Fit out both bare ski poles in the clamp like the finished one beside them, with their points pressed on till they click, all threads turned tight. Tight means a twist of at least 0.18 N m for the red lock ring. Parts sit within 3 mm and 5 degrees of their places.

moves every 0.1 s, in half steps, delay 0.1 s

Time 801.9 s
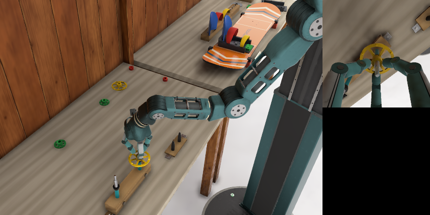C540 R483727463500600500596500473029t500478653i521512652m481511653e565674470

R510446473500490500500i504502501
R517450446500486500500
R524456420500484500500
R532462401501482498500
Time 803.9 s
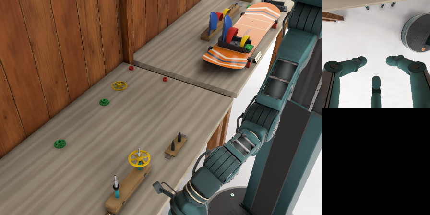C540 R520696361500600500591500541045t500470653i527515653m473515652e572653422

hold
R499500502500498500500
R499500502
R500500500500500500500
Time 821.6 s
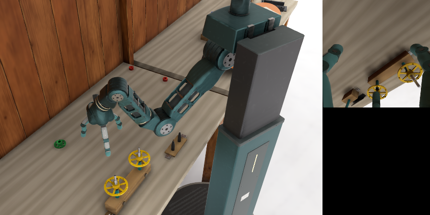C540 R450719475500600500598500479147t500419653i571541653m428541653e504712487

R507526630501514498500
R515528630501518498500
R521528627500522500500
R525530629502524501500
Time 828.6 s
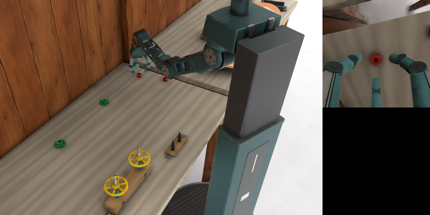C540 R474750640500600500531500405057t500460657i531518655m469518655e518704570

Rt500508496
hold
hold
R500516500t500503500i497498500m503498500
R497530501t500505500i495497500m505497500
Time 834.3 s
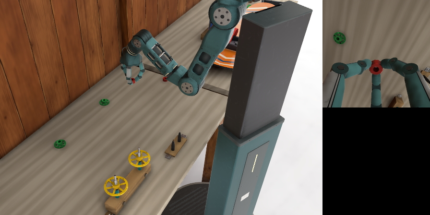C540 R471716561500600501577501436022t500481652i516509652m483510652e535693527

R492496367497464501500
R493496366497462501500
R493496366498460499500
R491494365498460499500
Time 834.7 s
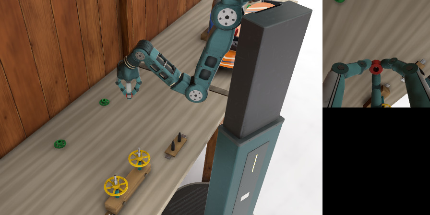C540 R470716533499600501592501460022t500481652i516509652m483510652e540695518

R491494365498462499500i481489489m519488489
R490494364497462501500
R490496366497464501500
R491494365498464499500
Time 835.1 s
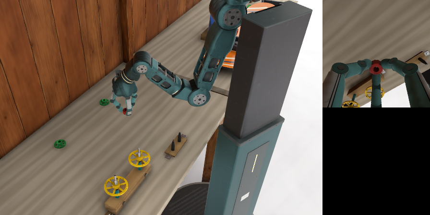C540 R468714504500600501599501487022t500481652i516509652m483510652e539695512

R490494364498466499500
R490494364497466501500
R490496364497468501500
R489494365497472501500
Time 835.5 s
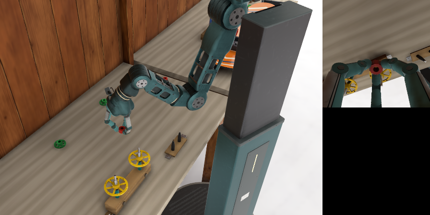C540 R467713476500600501599500512022t500481652i516509652m483510652e534693504

R491494365498474499500
R492494367498476499500
R493494373497478501500
R493494385499482502500
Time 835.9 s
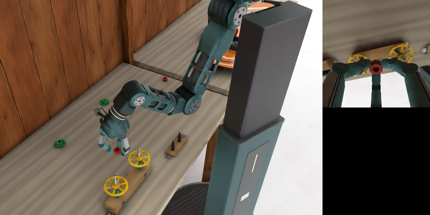C540 R465712448501600501595499531022t500481652i516509652m483510652e527688491

R494496415499488502500
R496498445497494501500
R498498474497496501500
hold
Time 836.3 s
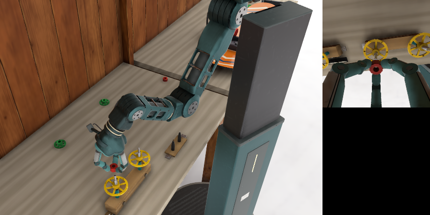C540 R464712431500600500593500538022t500481652i516509652m483510652e523682480

hold
hold
R502516501
R503532502
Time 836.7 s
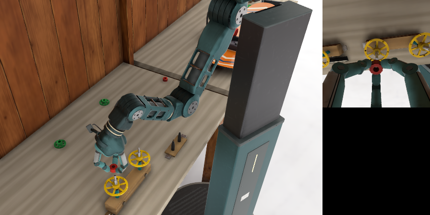C540 R464712431500600500592500539022t500481652i516509652m483510652e523682480

R503540502
R502540501
R500540500
R500538500
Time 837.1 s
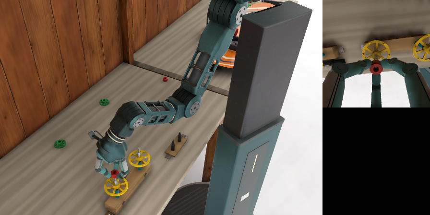C540 R465720431500600500592500539022t500481652i516509652m483510652e525684482

R500534500
R500530500500506500500
R500518500500528500500
R500506500500552500500
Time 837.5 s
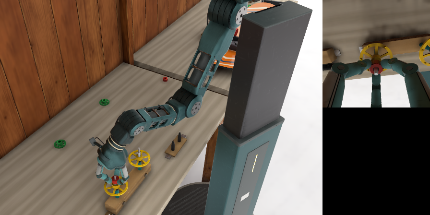C540 R465727431500600500594500535022t500481652i516510652m483510652e526685483

R502502501500566500500
R500502500500564500500
R500502500500542500500
hold
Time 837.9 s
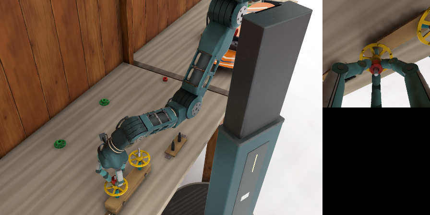C540 R465727431500600499600500491022t500481652i517510652m483510652e526682478

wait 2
Rt500512495i484491492m516490492
Rt500495502i501501501m499500501
Rt500467507i524514506m476513506
Rt500447504i547527504m454527504
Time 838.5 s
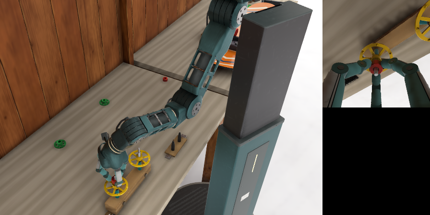C540 R465727431500600499599500489023t500480652i517510652m483510652e525682478

Rt500448500i550529500m450529500
Rt500465494i532518496m468518496
Rt500482495i519511494m481511494
Rt500492497
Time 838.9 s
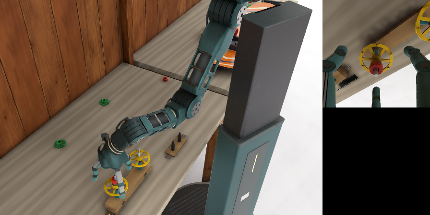C540 R465727431500600500599500489133t500424656i564537656m436537656e526682478

hold
Rt500499499
hold
R500500500500492500500
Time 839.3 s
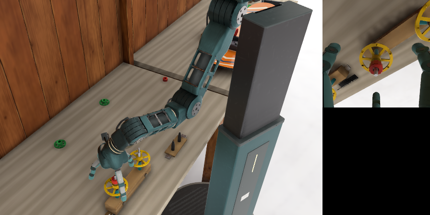C540 R465727431500600499599500490148t500416653i573542653m427542653e526682478

R500500500500476500500
R513500502500472500500
R535502502500484500500
R555502503
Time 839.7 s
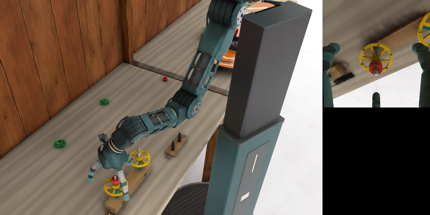C540 R466727431500600500600500502148t500416652i573542653m427542653e527683480

R567502508
R562502515
R550502519
R538500518
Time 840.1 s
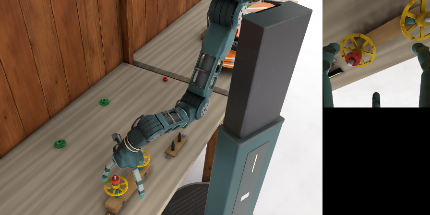C540 R478728433499600499600501505148t500416652i573542653m427542653e535688484

R533500515
R533502508
R534502496t500505503
R530500484t500507503
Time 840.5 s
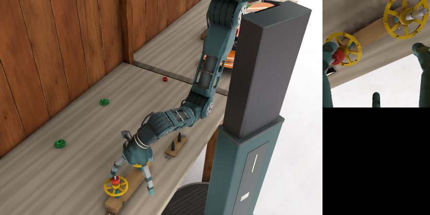C540 R485728436500600500600501504148t500411650i573542653m427542653e539691488

R524500471t500508504
R513500463t500507503
R499502454t500506502
R483502460
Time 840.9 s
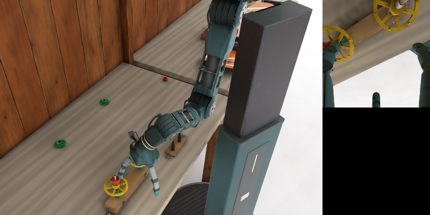C540 R490728434499600500600501501148t500419654i573542653m427542653e541691487

R473502475t500498499
R469500492t500495498
R470500506t500494498
R472500517t500492497
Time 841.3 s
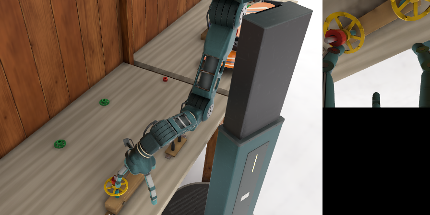C540 R486728427500600500600500505147t500423655i573542653m427542653e538688482

R476500529t500489496
R485500538t500489496
R496500545t500493497
R513500538
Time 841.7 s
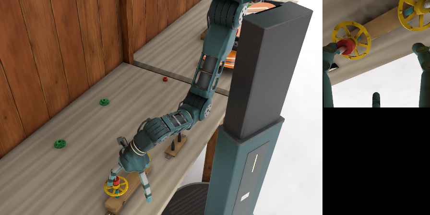C540 R482728430500600499600500507148t500413651i573542653m427542653e536689484

R525500524t500501500
R530500505t500502501
R530502494t500504502
R527502484t500506503
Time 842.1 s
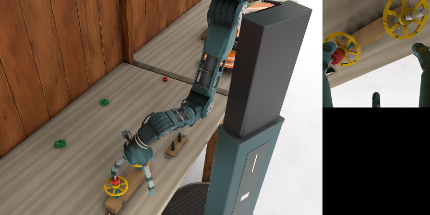C540 R485728437500600499600500504148t500409649i573542653m427542653e539691489

R523500472t500509504
R515500462t500510504
R505498453
R494498448t500511505
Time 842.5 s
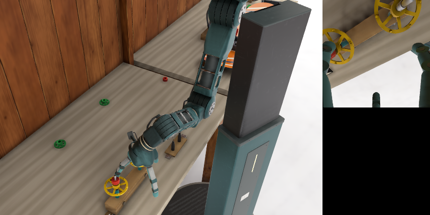C540 R489729435499600501600501500148t500409650i573542653m427542653e541691487

R485500447t500512505
R478500450t500512504
R474502456t500510503
R473502468
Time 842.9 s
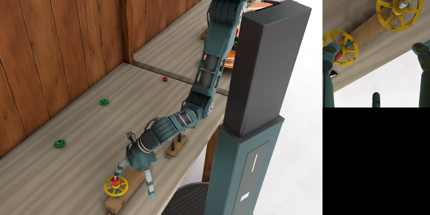C540 R486729434499600502600502494148t500415653i573542653m427542653e538689483

R478502478
R493504496t500507502
R508504517t500508503
R520502528
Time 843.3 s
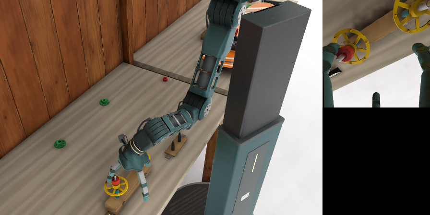C540 R481729431499600500600501500148t500415652i573542653m427542653e537689484

R529502529t500510503
R533502515
R535502494t500511503
R530502479
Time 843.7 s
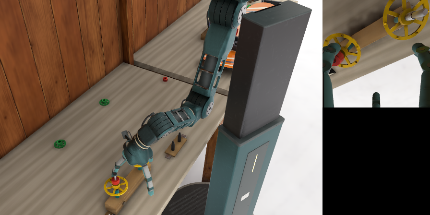C540 R485729437499600499600501503148t500418653i573542653m427542653e540691489

R520502473t500501501
R508502469t500496499
R497500472t500493498
R487500477t500493498
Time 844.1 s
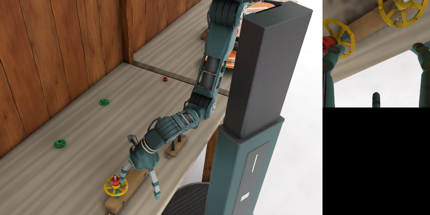C540 R490729432500600500600500504147t500423655i573542653m427542653e541691487

R479500481t500493498
R469500489t500490497
R463500502t500489496
R467500517t500489496
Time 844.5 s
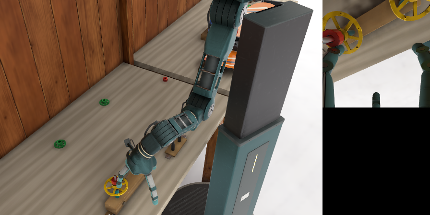C540 R487729427500600499600500505148t500422655i573542653m427542653e538689483

R476500529t500489496
R486500532t500493497
Rt500498499
Rt500501500
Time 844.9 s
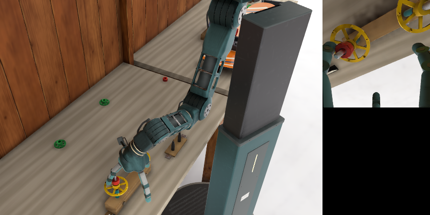C540 R481729431500600500600500505148t500410650i573542653m427542653e536689484

Rt500505502
Rt500506503
Rt500506503
R501500503t500506503
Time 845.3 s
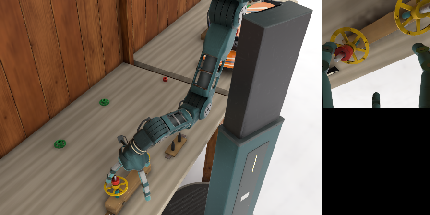C540 R481729432500600500600500504148t500411651i573542653m427542653e536689485

R506498513t500506502
R512498522t500506502
R522500522t500507502
R529500517t500508503
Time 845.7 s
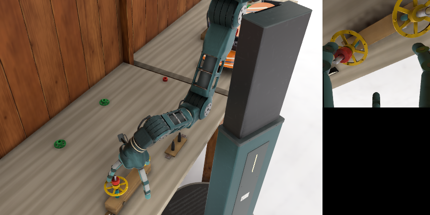C540 R482729434499600499600501504148t500412651i573542653m427542653e537690486

R534500506t500509503
R535500490t500510503
R528500476t500509503
R518500466t500506502
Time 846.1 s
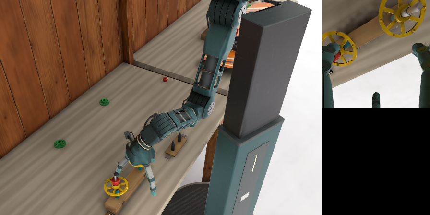C540 R487729436500600500600500503148t500417653i573542653m427542653e540691489

R504500462t500502501
R492500466t500499500
R481500478t500495499
R474500488t500493498
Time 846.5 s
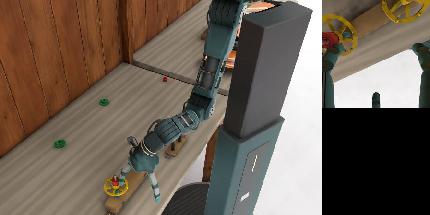C540 R489729429500600500600500504147t500423655i573542653m427542653e540690485

R469498499t500492497
R469500511t500491496
R471500522t500489496
R478500533t500489496
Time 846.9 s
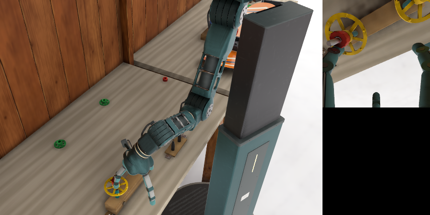C540 R485729427500600499600500506148t500422654i573542653m427542653e537688483

R491500542t500492497
R506500538t500498499
R521500526t500501500
R527500513t500504502
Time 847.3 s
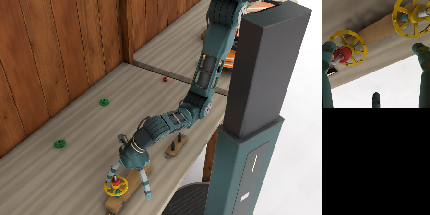C540 R482730434500600499600500505148t500410650i573542653m427542653e537690487

R529502500t500506502
R528502490t500508504
R526500479t500510504
R522500467t500511505
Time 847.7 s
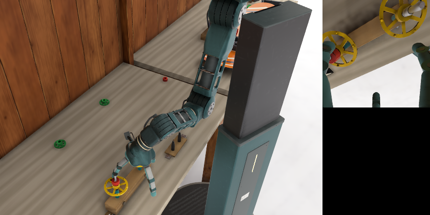C540 R487730436500600500600500503148t500408649i573542653m427542653e541691489

R510500456t500509503
R497502450t500509503
R478502457
R471502478t500498500
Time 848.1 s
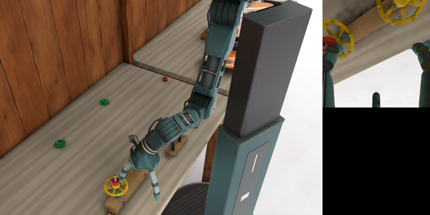C540 R490730431499600499600501502148t500422655i573542653m427542653e540690485

R468500501t500496499
R473500516t500495498
R476500525t500493497
R479500532t500490497
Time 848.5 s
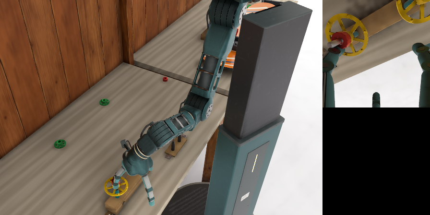C540 R484730427500600499600500506147t500424655i573542653m427542653e537688483

R485500531t500491497
Rt500496498
Rt500499499
R504498501t500501500
